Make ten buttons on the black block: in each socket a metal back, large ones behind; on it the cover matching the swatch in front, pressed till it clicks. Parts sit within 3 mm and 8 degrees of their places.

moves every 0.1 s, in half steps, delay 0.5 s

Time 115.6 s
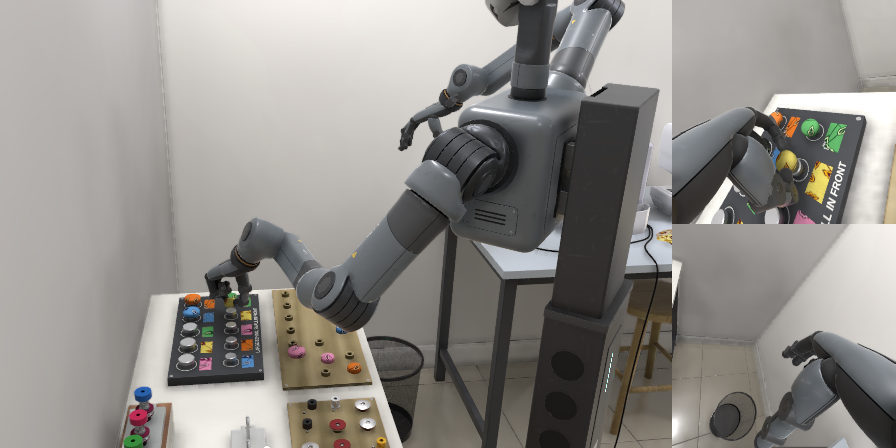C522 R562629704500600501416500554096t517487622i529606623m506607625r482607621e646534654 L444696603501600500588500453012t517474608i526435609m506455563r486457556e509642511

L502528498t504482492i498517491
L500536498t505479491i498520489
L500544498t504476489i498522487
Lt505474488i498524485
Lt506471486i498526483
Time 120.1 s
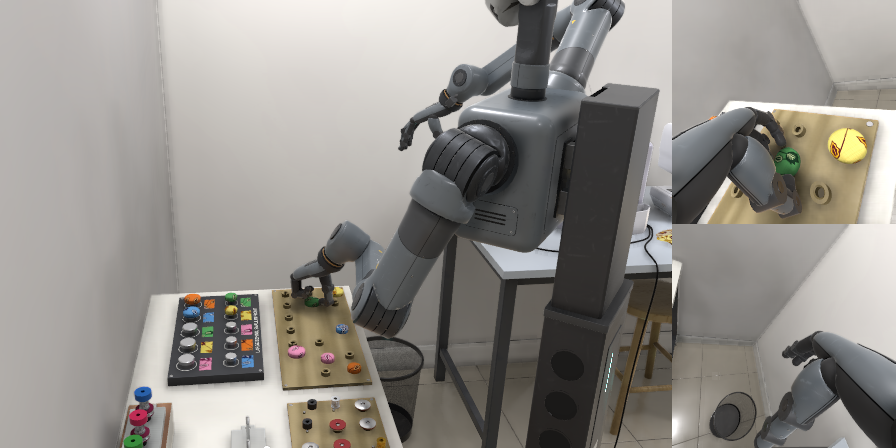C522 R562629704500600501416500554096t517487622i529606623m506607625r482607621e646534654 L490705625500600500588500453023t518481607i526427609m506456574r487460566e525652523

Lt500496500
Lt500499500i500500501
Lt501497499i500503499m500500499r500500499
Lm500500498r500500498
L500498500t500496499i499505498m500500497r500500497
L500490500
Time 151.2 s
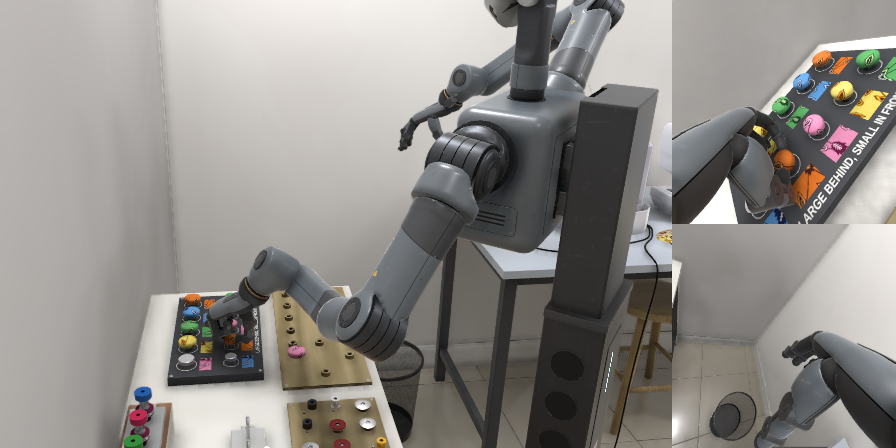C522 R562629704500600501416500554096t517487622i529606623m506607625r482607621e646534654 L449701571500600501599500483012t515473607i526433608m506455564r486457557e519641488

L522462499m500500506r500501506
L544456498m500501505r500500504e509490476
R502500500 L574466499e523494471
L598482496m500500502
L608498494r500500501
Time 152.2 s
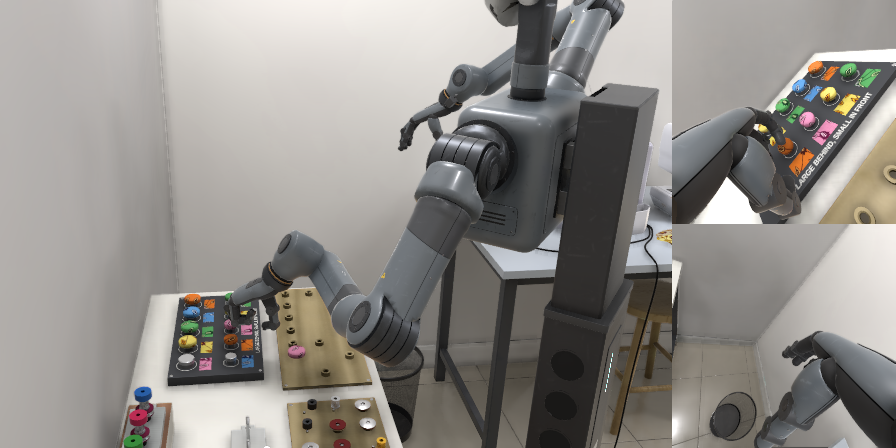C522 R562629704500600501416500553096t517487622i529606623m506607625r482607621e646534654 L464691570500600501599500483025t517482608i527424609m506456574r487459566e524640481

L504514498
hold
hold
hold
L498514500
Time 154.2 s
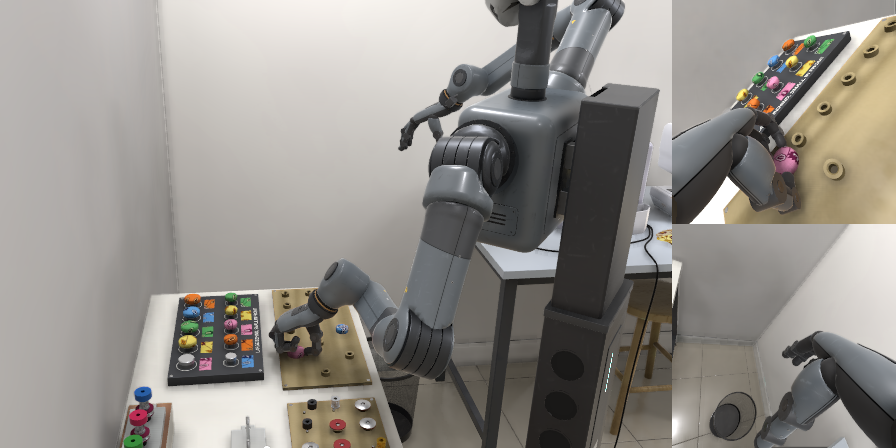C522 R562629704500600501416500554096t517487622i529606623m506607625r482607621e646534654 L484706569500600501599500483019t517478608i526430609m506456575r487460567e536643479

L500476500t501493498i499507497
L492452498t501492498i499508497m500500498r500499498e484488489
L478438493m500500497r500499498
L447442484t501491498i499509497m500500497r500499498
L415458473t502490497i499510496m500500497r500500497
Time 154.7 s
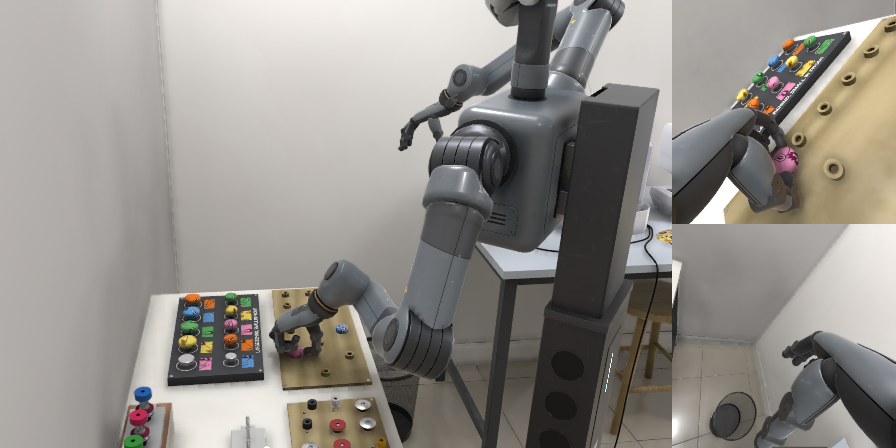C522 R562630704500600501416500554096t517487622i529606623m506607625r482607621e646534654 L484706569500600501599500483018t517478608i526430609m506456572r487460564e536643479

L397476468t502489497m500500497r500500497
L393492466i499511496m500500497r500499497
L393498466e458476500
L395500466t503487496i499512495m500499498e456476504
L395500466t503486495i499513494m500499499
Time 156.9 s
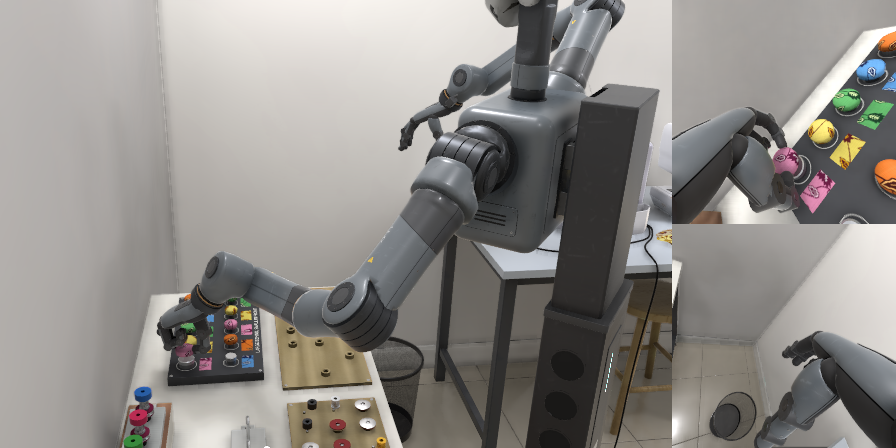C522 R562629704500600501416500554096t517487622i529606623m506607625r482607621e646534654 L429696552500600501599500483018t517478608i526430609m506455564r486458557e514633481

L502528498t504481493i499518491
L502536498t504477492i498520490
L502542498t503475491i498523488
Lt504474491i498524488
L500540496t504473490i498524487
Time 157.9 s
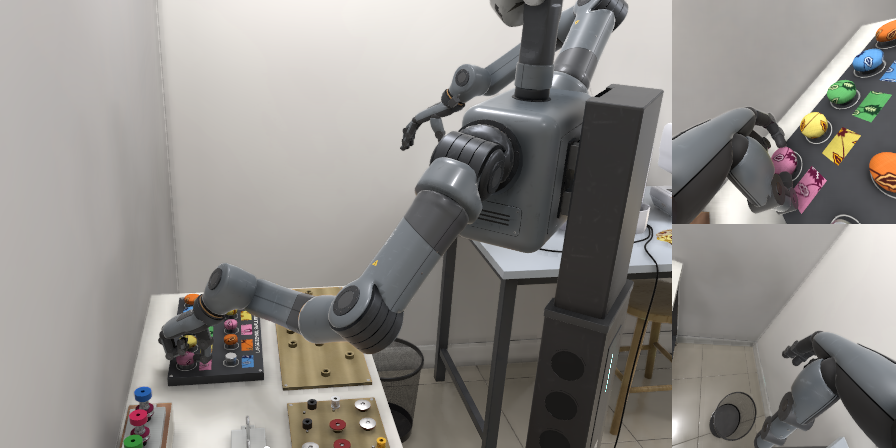C522 R563629704499600501415499553096t517487622i529606623m506607625r482607621e646534654 L429701553498600502599502483019t515478606i526430608m506455563r486457556e515635484

L500502496t501502500i500499500e496490494
R496498500 L500502496t501503500i500498500
L502500496i500498500
L502498498
L500488498
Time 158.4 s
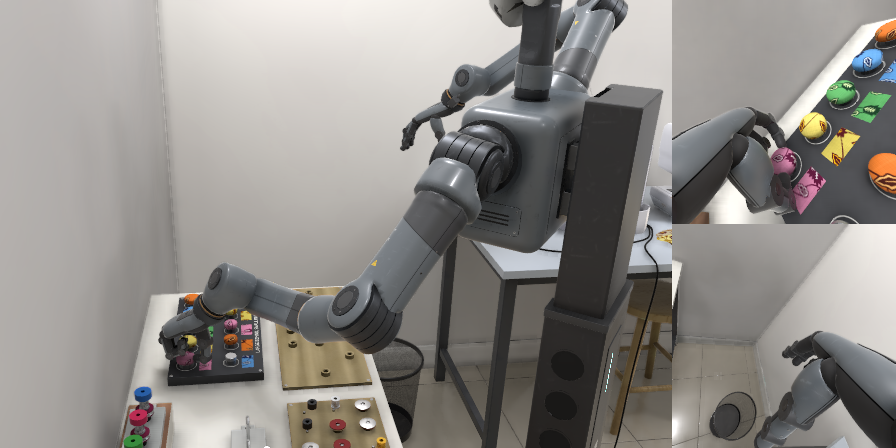C522 R563629704500600501416499554096t517487622i529606623m506607625r482607621e646535654 L429701553499600501599501483018t513478607i526431608m506455564r486457557e514635483

L502478500t503498501i500501500m500501512r501503510
L514464508i500502500m500501511
L531456519t502492499i499508498m500500506r500502506
R504500500 L559464532t501499500i500501500m500500503r500500503
L583480543i500498501
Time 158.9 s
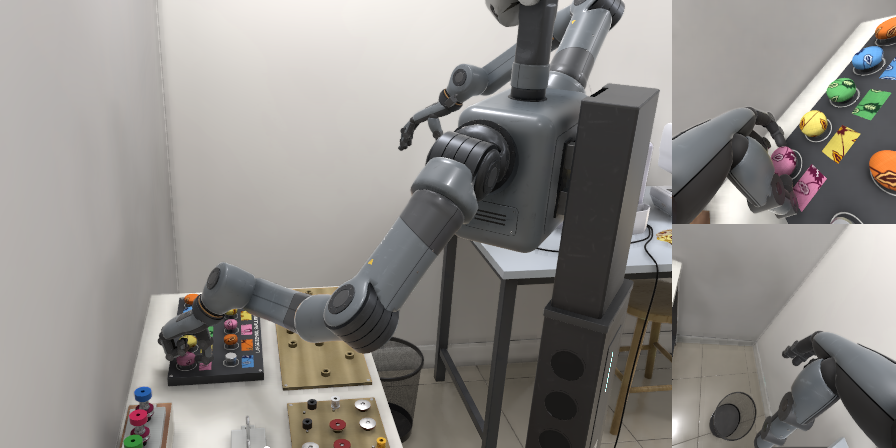C522 R562629704500600501416500554096t517487622i529606623m506607625r482607621e646534654 L430701552500600501599500483023t515481607i526428609m506455563r486457556e514634482

L594492549m500500502
L594498549e524520503
L594502549i500499500
L594502547
L594502549
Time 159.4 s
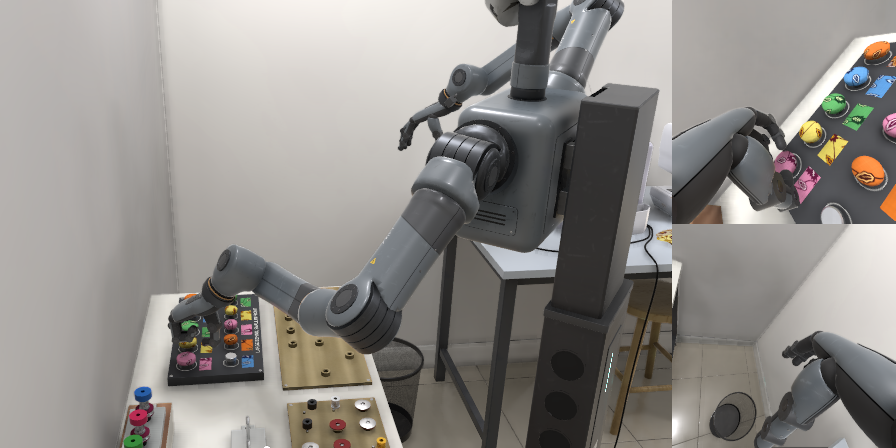C522 R562629704500600501416500553096t517487622i529606623m506607625r482607621e646534654 L436692556500600501599500483014t517476607i526433608m506456573r487460565e516632479

L594502549
L594500549e521526525
L594500547e519526529
L592502549e523528533
L592502549e527530539
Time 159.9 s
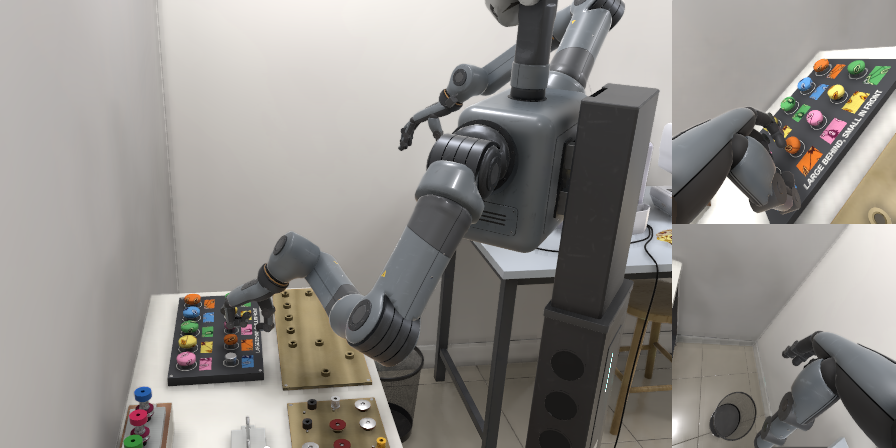C522 R562629704500600501416500554096t517487622i529606623m506607625r482607621e646534654 L464691570500600501599500483019t518479607i526429609m506456575r487460567e525640482

L590504547e527528539
L587510543e527524539
L569520534e523518533
L549528526e517514523
L528526513
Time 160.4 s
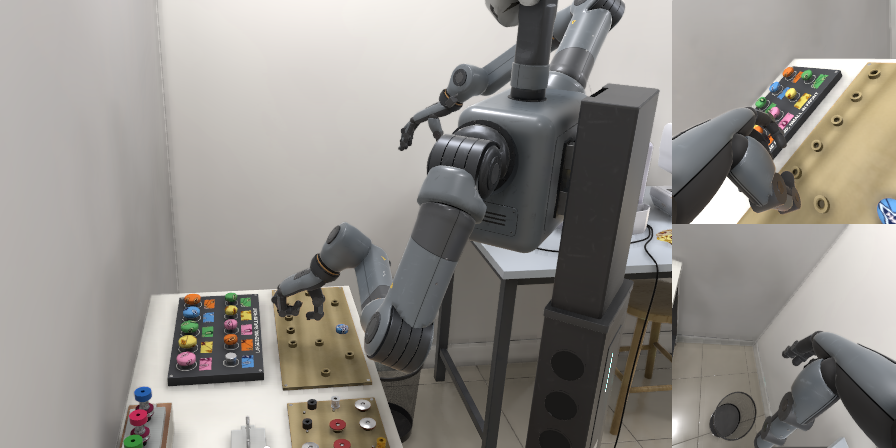C522 R562629704500600501416500554096t517487622i529606623m506607625r482607621e646534654 L487691582500600501599500483019t518479607i526429609m506456575r487460567e530646488

L510520504
L502512500
L500506500
hold
L500500500
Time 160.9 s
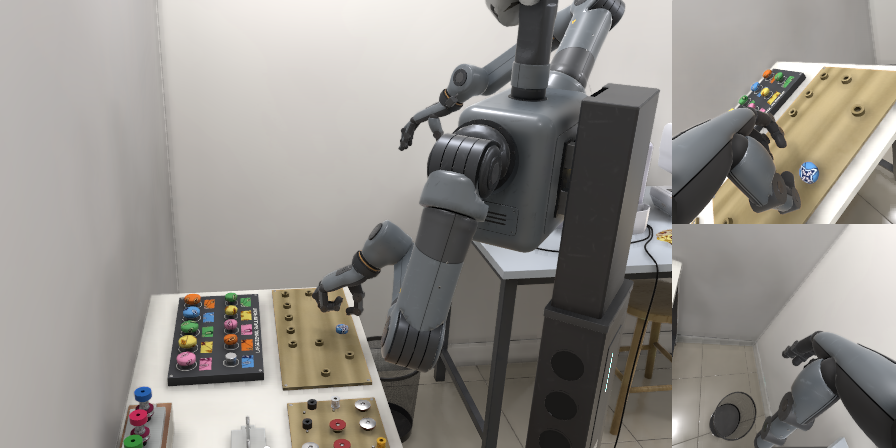C522 R562629704500600501416500554096t517487622i529606623m506607625r482607621e646534654 L507695592500600501599500483019t518479607i526429609m506456575r487460567e536652497

L500502500
L498514502
L498526504
L498532502
L500530500t500498500i500502500
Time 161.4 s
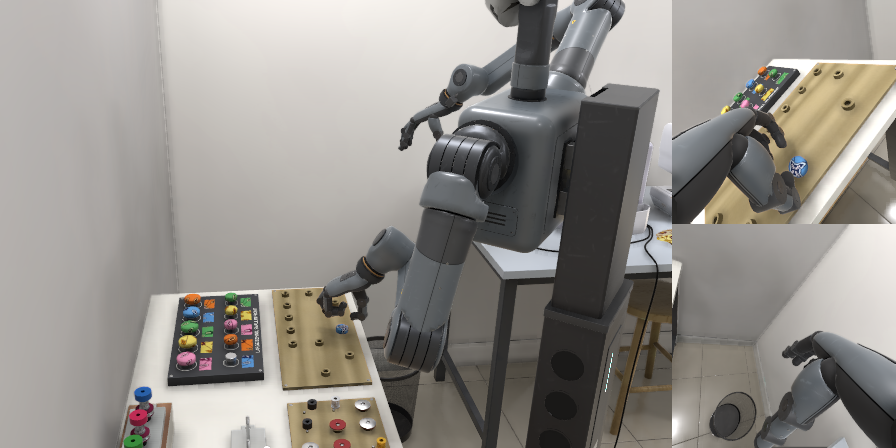C522 R562629704500600501416500554096t517487622i529606623m506607625r482607621e646534654 L509698593500600501599500483019t518479607i526429609m506456575r487460567e537653497

L500522500t500496499i500504498m500500499r500500499
L500514500t500498500i500502500m500500499r500501500
Lt500495499i500505499m500500499r500500499
Lt500501501i500499501m500500501r500500501
Lt500500501i500501501m500500501
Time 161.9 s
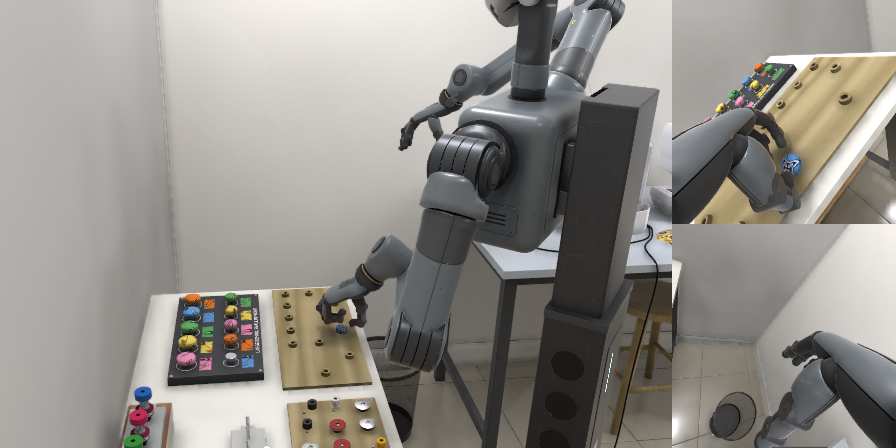C522 R562629704500600501416500554096t517487622i529606623m506607625r482607621e646534654 L508703593500600501599500483019t518479607i526429609m506456575r487460567e537653498

Lt500498501i500504501
Lt500496500
Li500503500
Lt501492497i500507496m500500498r500500498
Lt502484493i499514491m500500497r500500497
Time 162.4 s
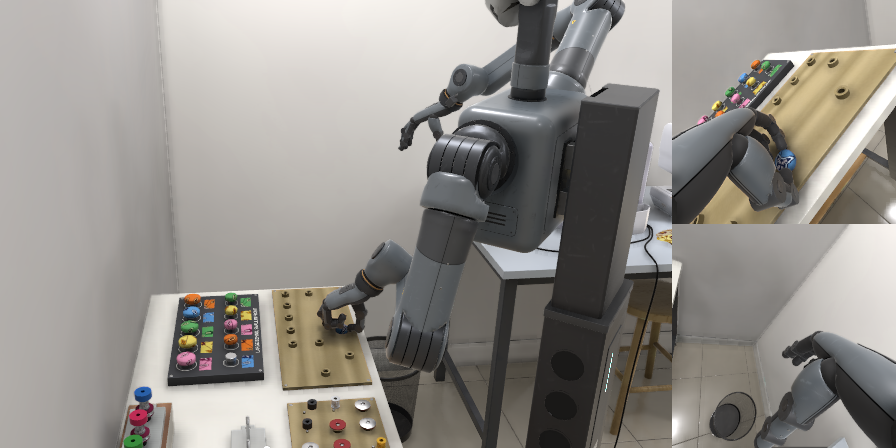C522 R562629704500600501416500554096t517487622i529606623m506607625r482607621e646534654 L508706593500600501599500483014t518475607i526433608m506456575r487460567e538653498

L500498500t503478489i498520487m500500497r500500497
L500490500m500500497r500500497
L498476500t505477489i498521487m500500497r500500497
L492454496m500500497r500500497e490494494
L483438485m500500497r500500497e484490487
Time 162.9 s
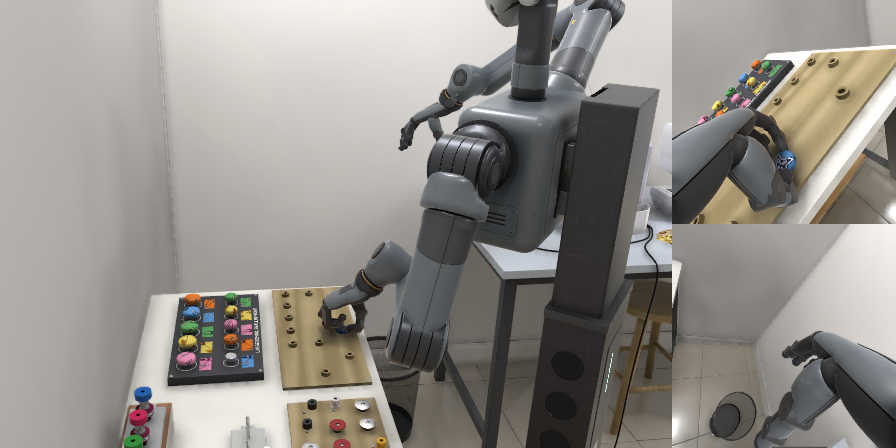C522 R562629704500600501416500554096t517487622i529606623m506607625r482607621e646534654 L508706593500600501599500483011t517474608i526435609m506456574r487460566e538653498

L455442468e479484473
L428460451t506477488m500500497r500499497e476476457
L414480441e474470449
L410492439m500500497r500499498e476466449
L408498437e478464451
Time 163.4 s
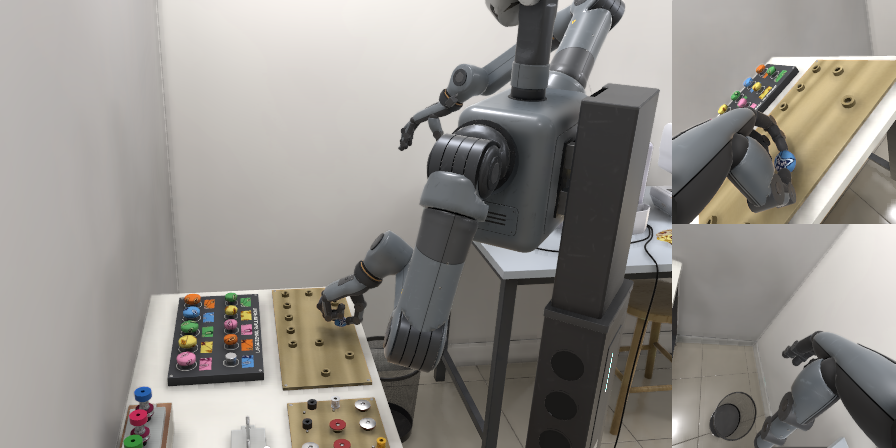C522 R562629704500600501416500554096t517487622i529606623m506607625r482607621e646534654 L507699593500600501599500483011t515473608i526435609m506456569r487460561e537653497

R500500500 L408500437e478462455
L408500439m500499499r500499499
L408498439
L410500439
L416502441
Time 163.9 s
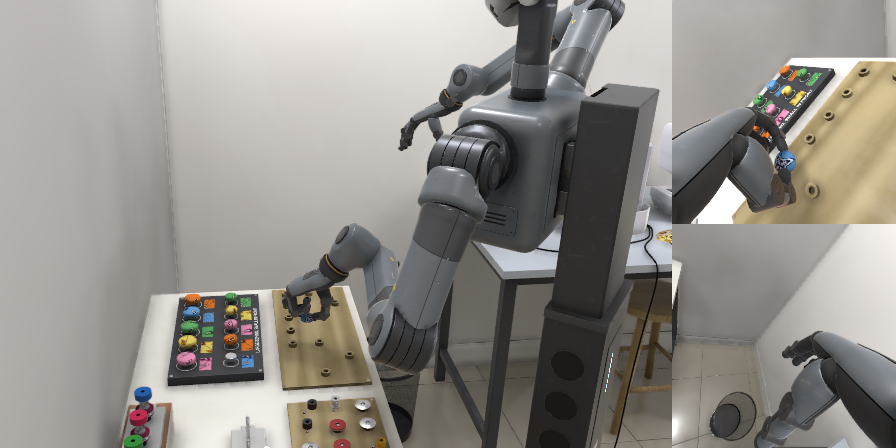C522 R562629704500600501416500554096t517487622i529606623m506607625r482607621e646534654 L487691579501600501598499483011t515473608i526435609m506456565r487459558e531646486

L428506449e481472481
L443510462
L465514477
L482516487
hold
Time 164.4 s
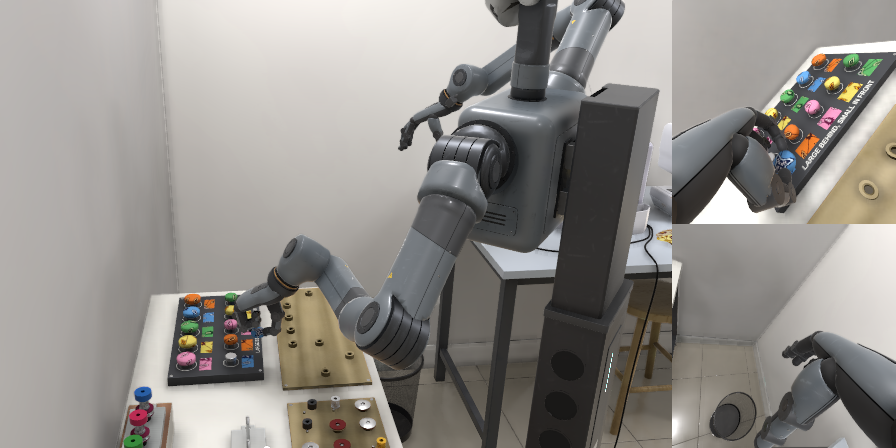C522 R562629704500600501416500554096t517487622i529606623m506607625r482607621e646534654 L462691562501600501599499483011t515473608i526435609m506455564r486458557e526636476

hold
hold
hold
L500510500t508471483i498527481
L500520502t508470482i498528480
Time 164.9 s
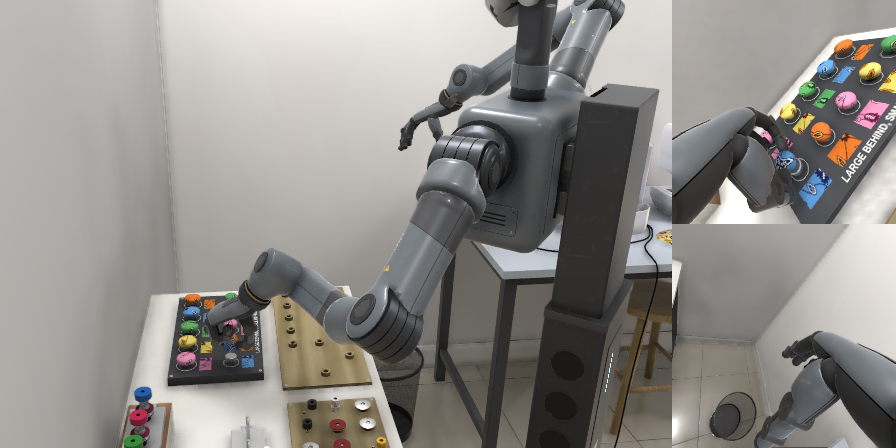C522 R562629704500600501416500554096t517487622i529606623m506607625r482607621e646534654 L451695555501600501599500483011t515473608i526435609m506455564r486458557e523632473

L500522502t508469481
L500520502
L500518500
L500518500
L500520500
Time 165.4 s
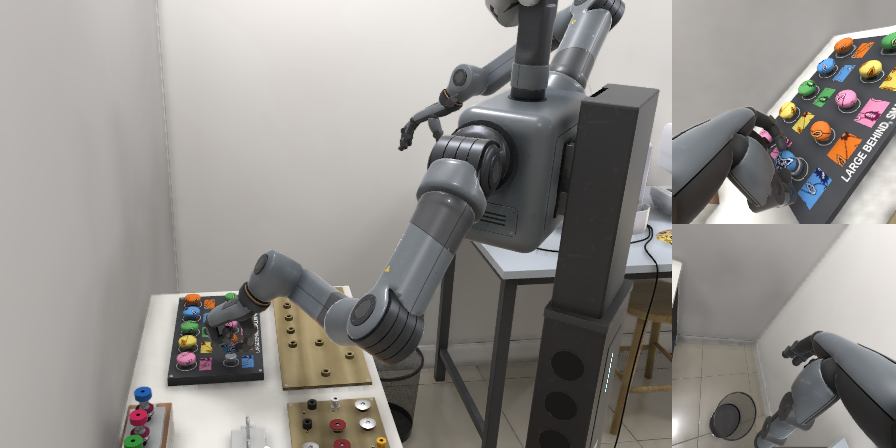C522 R562629704500600501416500554096t517487622i529606623m506607625r482607621e646534654 L451696555500600501599500483011t516473608i526435609m506455564r486458557e523633474

L500530498
L500538498
L500542498t507469482
L500544498
hold
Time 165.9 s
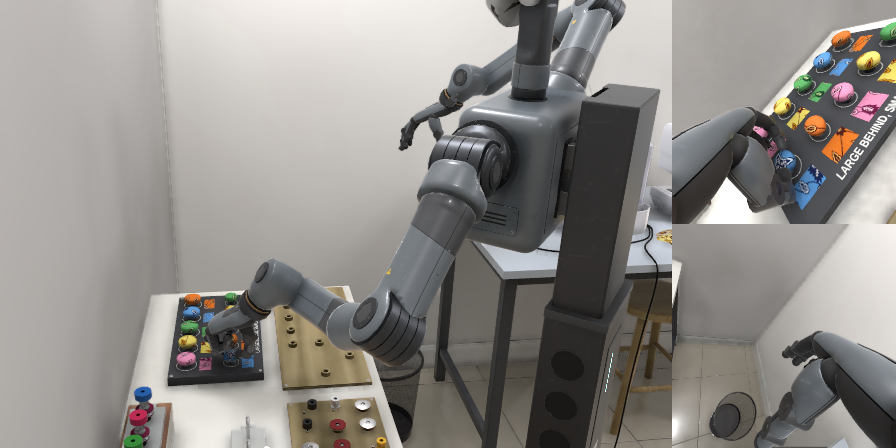C522 R562629704500600501416499554096t517487622i529606623m506607625r482607621e646534654 L451700555500600501599500483011t516472608i526435610m506455564r486458557e524635475

Lt507470484
hold
L498538498t506477490i498523488
L498522498t502492498i499509497
L498506498t501500500i500500501
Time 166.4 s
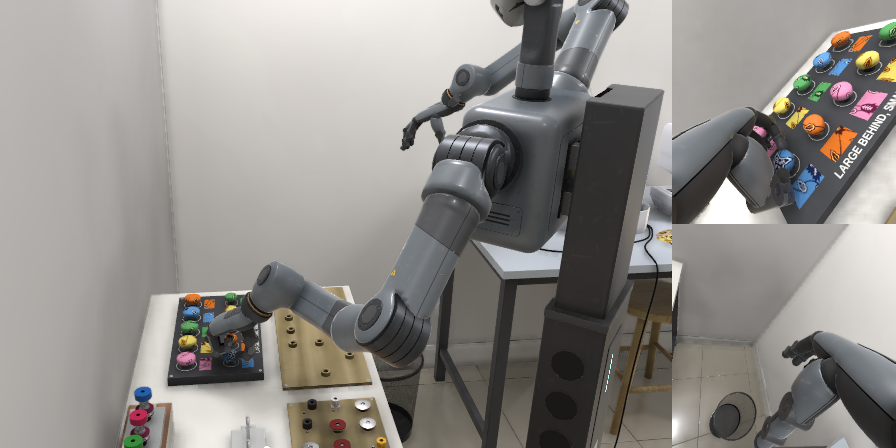C522 R563629704499600501415499553096t517487622i529606623m506607625r482607621e646534654 L452701556498600502599502483011t514472606i526434608m506455564r486458557e524636476

L498502498t500502500i500499500
Lt500502500i500497500
R500498498 L500500498t500502500
hold
R498502500
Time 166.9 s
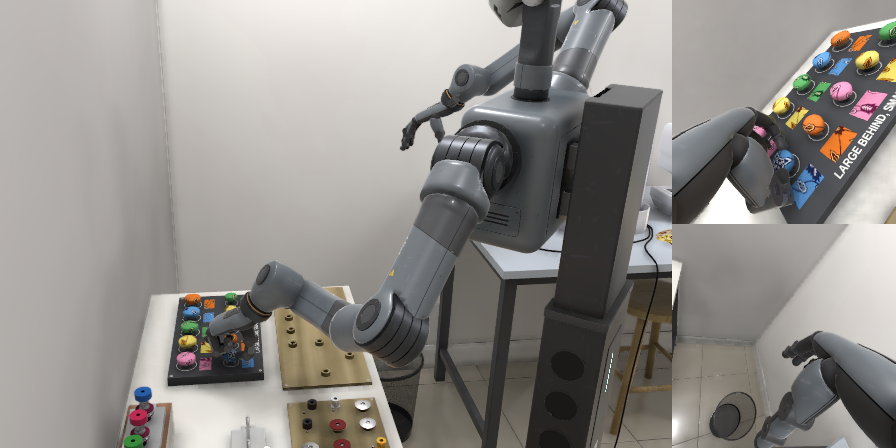C522 R563629704500600501416499554096t517487622i529606623m506607625r482607621e646534654 L452701556499600501599501483011t514472607i526434608m506455564r486458557e524636476

Lt502503500i500497500m500501504r500501504
L500492500t502504501m500500506r500502506e494490496
L502478500t502503501m500500506r500502507
L504458498t502502501m500500506r500501505
L510444492t501503500i500497500m500501505r500500504
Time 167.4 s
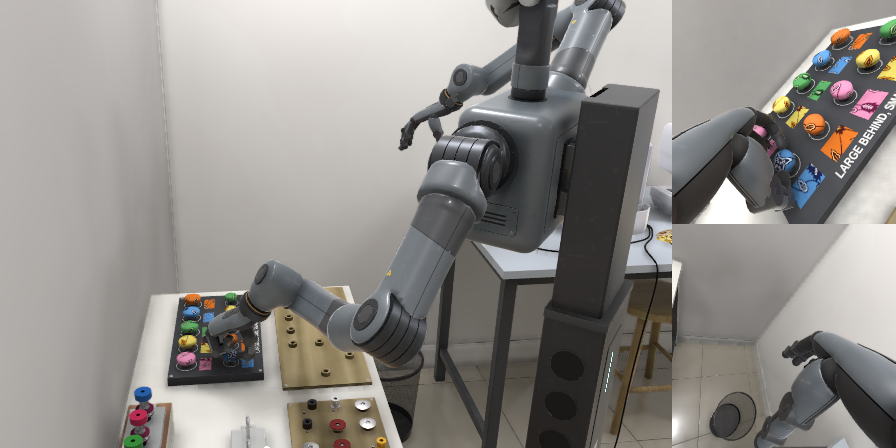C522 R562629704500600501416500554096t517487622i529606623m506607625r482607621e646534654 L451701555500600501599500483015t514475607i526432608m506455564r486458557e524635475

R502500500 L533436483t501508503i501491503
L553436472t500513510i501487510m500500502
L571448461t500514514i501487514r500500501
L582464455e550452442
L584474455i500496505
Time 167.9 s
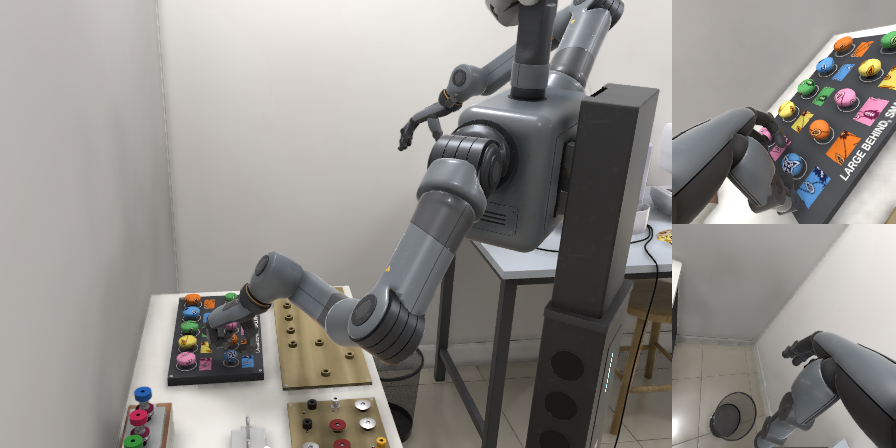C522 R562630704500600501416500553096t517487622i529606623m506607625r482607621e646534654 L452694555500600501599500483020t516479608i526429608m506456572r487460564e523633474

L578478457i500499501
R500500500 L565484464
L551488472
L535492481
L520496489
